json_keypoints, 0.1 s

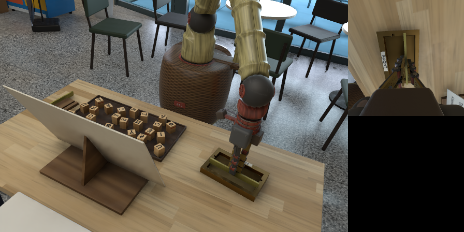R 623 363 48, 0 0 -100, 98 -19 0, 5. Base. Camera 1265 405 668, -75 -30 -59, -42 90 7
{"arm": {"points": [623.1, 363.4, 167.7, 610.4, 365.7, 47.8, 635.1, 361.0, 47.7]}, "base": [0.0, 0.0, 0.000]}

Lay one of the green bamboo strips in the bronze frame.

{"arm": {"points": [623.9, 363.0, 162.3, 613.7, 364.8, 42.3, 633.4, 361.0, 42.2]}}
